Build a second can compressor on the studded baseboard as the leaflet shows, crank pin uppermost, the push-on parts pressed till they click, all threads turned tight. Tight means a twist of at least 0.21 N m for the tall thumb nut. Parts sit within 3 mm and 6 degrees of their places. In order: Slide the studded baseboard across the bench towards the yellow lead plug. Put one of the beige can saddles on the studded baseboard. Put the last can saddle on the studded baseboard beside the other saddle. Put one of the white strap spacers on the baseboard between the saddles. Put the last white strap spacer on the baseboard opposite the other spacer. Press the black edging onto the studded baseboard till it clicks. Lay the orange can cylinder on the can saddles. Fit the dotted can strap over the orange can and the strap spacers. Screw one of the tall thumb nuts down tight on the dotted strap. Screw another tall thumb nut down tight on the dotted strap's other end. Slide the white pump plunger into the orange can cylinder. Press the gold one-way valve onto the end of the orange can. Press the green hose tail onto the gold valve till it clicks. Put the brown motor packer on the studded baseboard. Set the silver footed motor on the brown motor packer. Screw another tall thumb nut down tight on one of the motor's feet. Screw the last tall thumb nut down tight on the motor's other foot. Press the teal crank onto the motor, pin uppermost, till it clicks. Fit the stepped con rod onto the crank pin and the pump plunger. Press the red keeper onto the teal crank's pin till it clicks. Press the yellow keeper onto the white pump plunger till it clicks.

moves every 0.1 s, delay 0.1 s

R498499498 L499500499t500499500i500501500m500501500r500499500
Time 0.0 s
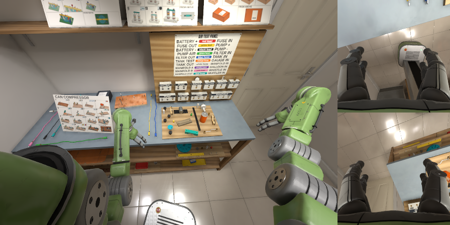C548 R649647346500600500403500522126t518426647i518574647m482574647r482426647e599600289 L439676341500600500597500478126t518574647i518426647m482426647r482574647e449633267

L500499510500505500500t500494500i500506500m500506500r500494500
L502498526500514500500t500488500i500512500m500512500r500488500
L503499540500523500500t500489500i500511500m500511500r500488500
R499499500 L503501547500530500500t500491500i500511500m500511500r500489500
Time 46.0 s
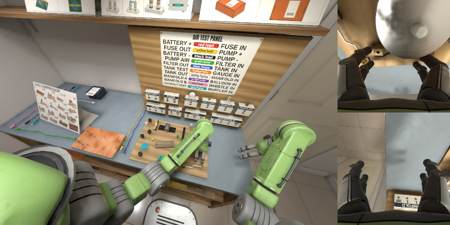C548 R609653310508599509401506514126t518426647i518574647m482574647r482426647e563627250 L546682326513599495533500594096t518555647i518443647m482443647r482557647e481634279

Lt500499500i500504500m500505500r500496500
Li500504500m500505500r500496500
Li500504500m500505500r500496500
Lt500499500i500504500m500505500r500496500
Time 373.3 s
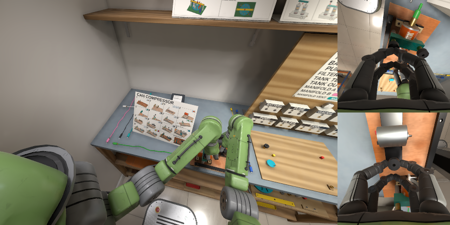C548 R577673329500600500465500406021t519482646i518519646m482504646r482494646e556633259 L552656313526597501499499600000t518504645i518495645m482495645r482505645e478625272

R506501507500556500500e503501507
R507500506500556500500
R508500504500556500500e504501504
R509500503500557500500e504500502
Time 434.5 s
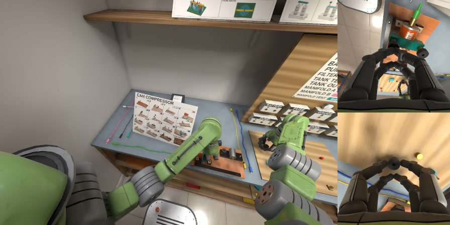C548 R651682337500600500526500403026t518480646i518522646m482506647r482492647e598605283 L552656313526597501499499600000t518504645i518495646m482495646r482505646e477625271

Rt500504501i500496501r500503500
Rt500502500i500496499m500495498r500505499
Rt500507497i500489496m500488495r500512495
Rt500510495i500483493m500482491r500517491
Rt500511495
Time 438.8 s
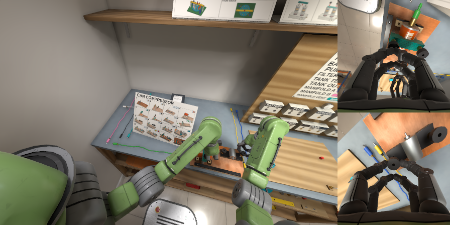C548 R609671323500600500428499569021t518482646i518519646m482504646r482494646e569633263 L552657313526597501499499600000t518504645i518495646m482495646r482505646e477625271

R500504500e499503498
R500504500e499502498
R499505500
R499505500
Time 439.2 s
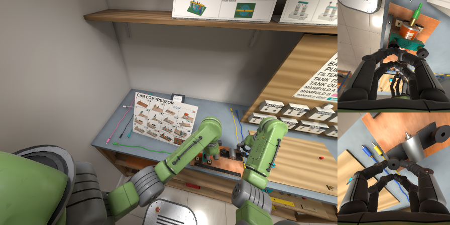C548 R609673324500600501428499569021t518482646i518519646m482504646r482494646e569633262 L552656313526597501499499600000t518504645i518495646m482495646r482505646e477625271

R500504500
R500504499
R500504499
R500500500
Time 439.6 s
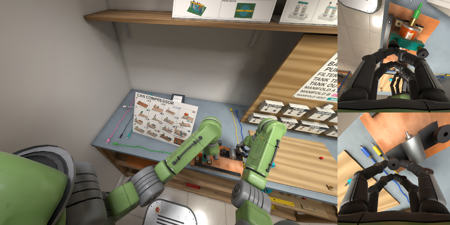C548 R610674324500600501428499569021t518482646i518519646m482504646r482494646e569634262 L552656313526597501499499600000t518504645i518495646m482495646r482505646e478625271

hold
hold
hold
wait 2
R500500498501506500500
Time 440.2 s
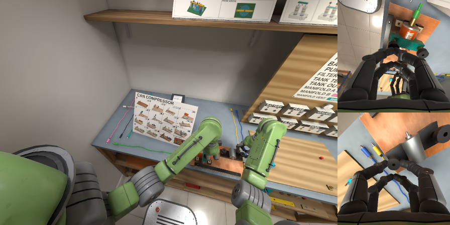C548 R609674324500600500428499569021t518482646i518519646m482504646r482494646e569634263 L552656313526597501499499600000t518504645i518495646m482495646r482505646e478625271

R501500498501513500500t500516494i500477491m500475486r500524487
R502501497500523500500t500519492i500473488m500472482r500528483
R502500495500532500500i500472487m500471482r500529483
R502500494500541500500
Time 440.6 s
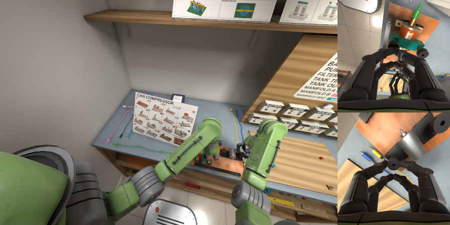C548 R610674323500600501447499585020t518482646i518519646m482504646r482494646e569635262 L552656313526597501499499600000t518504645i518495646m482495646r482505646e477625271

R501500493500548500500e499503497
R500500492500552500500e498499494 Le497505498
R499500492500552500500
R497500492500552501500
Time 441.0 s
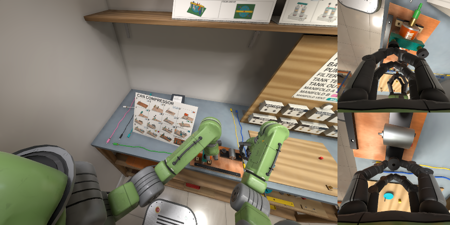C548 R610675320500600501515499599020t518482646i518519646m482504646r482494646e568637260 L552657313526597501499499600000t518504645i518495646m482495646r482505646e477625271

R496500493500552501500
R495500494500553501500
R494499495499551500500
R495499497499541500500
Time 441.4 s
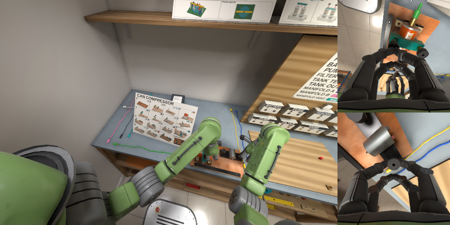C548 R609675317500600501579500562020t518482646i518518646m482504646r482494646e567640258 L552657313526597501499499600000t518504645i518495646m482495646r482505646e477626271

R496500498500529500500
R498500499500515500500
R500499500500505500500
hold
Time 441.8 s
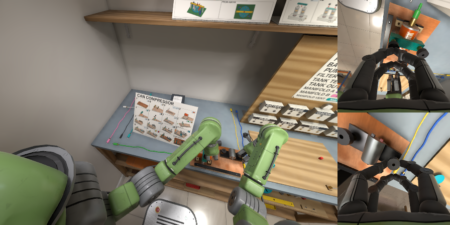C548 R608675316500600500595500530020t518482646i518518646m482504646r482494646e567640258 L552657313526597501499499600000t518504645i518495646m482495646r482505646e478626271

hold
R501500500500498500500t500510496i500486495m500485492r500515493
R501500500500495500500t500501500i500499500m500499500r500501500
R501500500500491500500t500499500i500501500m500501500r500499500
R502500500500486500500t500499500i500502500m500501500r500499500
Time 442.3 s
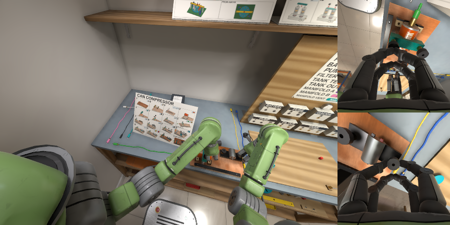C548 R608675316500600500595500533022t518481646i518519646m482505647r482493647e567640258 L552657313526597501499499600000t518504645i518495646m482495646r482505646e478626271

R503500501500477500500t500498499m500501499r500499499
R504500503500468500500t500498499i500502499m500502499r500498499
R505500505500456500500t500493500i500507500m500511500r500489500
R505499507500446500500i500508500m500517500r500485500
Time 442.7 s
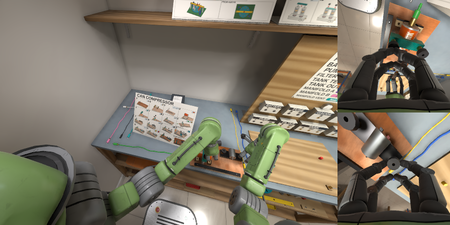C548 R609675317500600500579500561027t518479646i518521646m482507646r482491646e567639258 L552657313526597501499499600000t518504645i518495646m482495646r482505646e477626271

R504499508500441500500i500505501
R502500508500440500500t500500501i500501501
R500500508501440500500t500502500i500498500
R498499509501440500500t500503500i500496500
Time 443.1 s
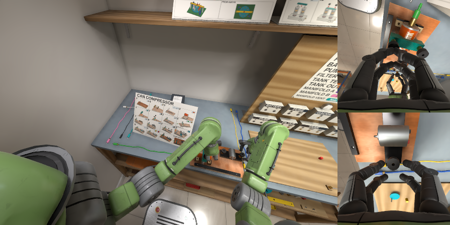C548 R611675320500600499509501600039t518473646i518528647m482522646r482477646e569635261 L552657313526597501499499600000t518504645i518495646m482495646r482505646e477626271

R496499508500440500500
R494500507500443500500
R495500505500455500500
R496500503500470500500
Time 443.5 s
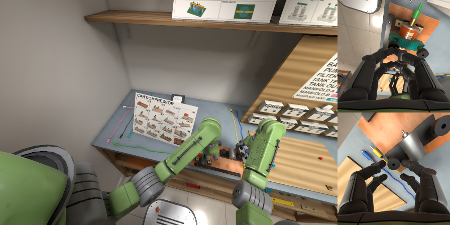C548 R609675324500600500430500572033t518476646i518524647m482523646r482476646e568632262 L552657313526597501499499600000t518504645i518495646m482495646r482505646e477626271

R498500501500485500500
Re496481495
hold
hold
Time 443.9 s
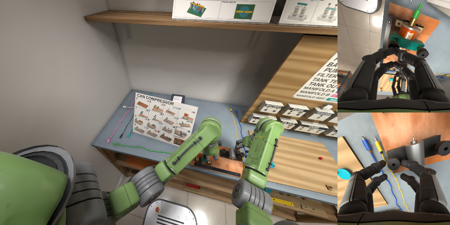C548 R609675324500600499413500549032t518476646i518524647m482524646r482476646e568631262 L552657313526597501499499600000t518504645i518495646m482495646r482505646e477626271

Rt500504500i500495500m500496500r500505500
R500499499500502500500
R500499499500504500500t500504500i500495500m500496500
R500500499500505500500t500504500i500499500m500496500r500505500
R501500499500509500500t500502500m500496500r500505500
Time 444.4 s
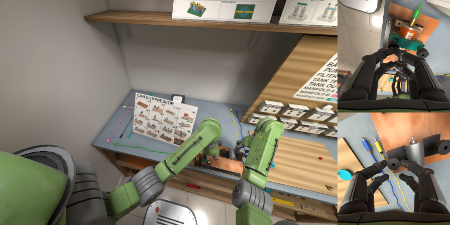C548 R609675324500600499415500552025t518480646i518521647m482520646r482480646e568631262 L552657313526597501499499600000t518504645i518495646m482495646r482505646e477626271

R502500499500514500500t500501500i500497499m500499500r500501500
R502500498500522500500t500508497i500486495m500490496r500510496
R503500496500532499500t500516494i500475490m500480491r500520491
R504500494500544499500t500521491i500470486m500475487r500525487
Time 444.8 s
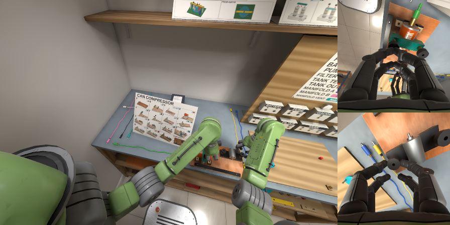C548 R609675324500600499427500568023t518480647i518520646m482516646r482485646e568632262 L552657313526597501499499600000t518504645i518495646m482495646r482505646e477626271

R504499492500554500500t500520491m500483491r500517491
R502499491500559500500t500521491i500470486m500484492r500516492
R500499491500559500500
R498499491500558500500e497502493 Le497506498
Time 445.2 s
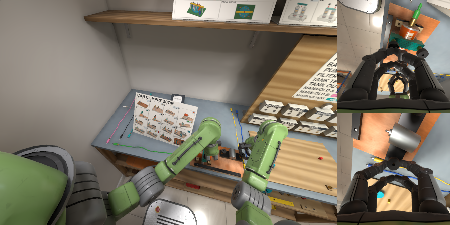C548 R611675321500600500492500600021t518482646i518518646m482506641r482495642e569635261 L552657313526597501499499600000t518504645i518495646m482495646r482505646e477625271

R496499492500559500500
R495499493500559500500
R494499494500557500500
R494499496500545500500i500471487m500485493r500514493
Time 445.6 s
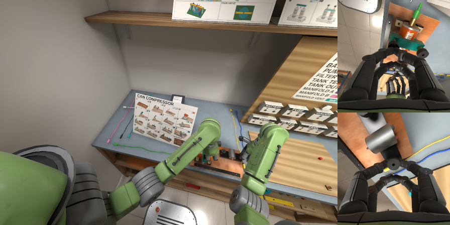C548 R609676317500600500570500571021t518482646i518518646m482506642r482495642e567638258 L552658313526597501499499600000t518504645i518495646m482495646r482505646e477627271

R496499498500530500500
R498499499500515500500
Rt500519492i500472488m500487493r500514493
R500500500500501500500i500474488r500513493
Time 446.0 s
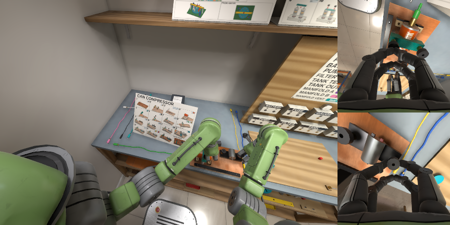C548 R608676316500600500595500531021t518482646i518518646m482506642r482495642e566640258 L552658313526597501499499600000t518504645i518495646m482495646r482505646e478627271

Rt500518493m500488494r500512494
Ri500475489m500489494
Rt500514495i500481493m500491496r500509496
R500499500500498500500t500505499i500493498m500497499r500503499
R500500500500495500500t500500499i500501500m500501500r500499500
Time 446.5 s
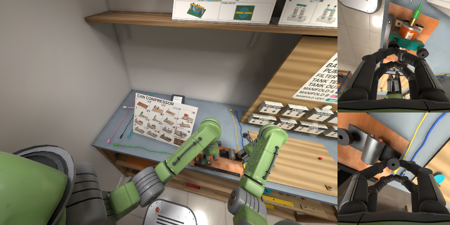C548 R608676316500600500595500530021t518481647i518518647m482506642r482495643e567640258 L552658313526597501499499600000t518504645i518495646m482495646r482505646e478627271

R501500500500491500500t500499500i500501500
R502500500500486500500t500498500i500501500m500501500r500499500
R503500501500478500500t500498500i500502500m500502500r500498500
R503500503500468500500t500495500i500505500m500508501r500492501
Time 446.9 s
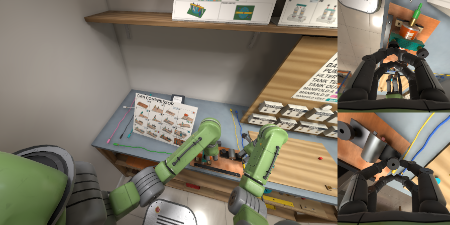C548 R608676316500600500591500542025t518479647i518520647m482508643r482493643e567640258 L552658313526597501499499600000t518504645i518495646m482495646r482505646e478627271

R504500505500455500500t500496499m500512502r500488502
R505499506500446500500t500499500i500502500m500512503r500488503
R504499507500442500500m500509502r500491502
R502500508500441500500r500494501
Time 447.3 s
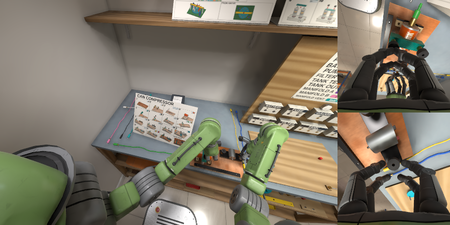C548 R610676318500600500550500587033t518475646i518524647m482518645r482482645e568637259 L552658313526597501499499600000t518504645i518495646m482495646r482505646e478627271

R500500509500440500500m500503501
R498500509500441500500
R496499508501441500500
R494499507501443500500
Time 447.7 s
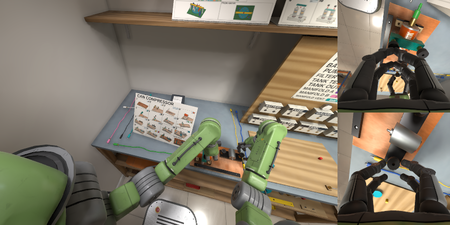C548 R610676322500600499466501594032t518476647i518524647m482523646r482477646e569634261 L552658313526597501499499600000t518504645i518495646m482495646r482505646e477627271

R495500504500455500500
R497500503500469500500
R498500501500485500500
R499500500500495500500
